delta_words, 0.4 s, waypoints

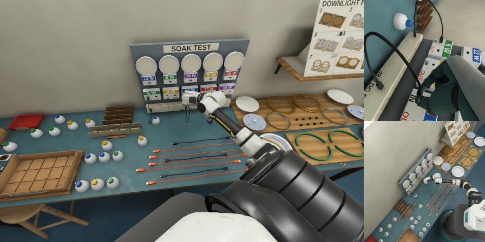R 30 564 635, -8 55 83, -100 1 -9, 0, tips 15 37 125, 16 58 126, 6 45 63, -10 43 56, -22 41 51. Base. Head -36 50. Camera 717, 0 77 64, 100 0 0

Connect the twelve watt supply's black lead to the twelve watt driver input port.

R left 2 away 9 ccw 1t501509497i502491497m500500501r500500500l500500500 B500500500
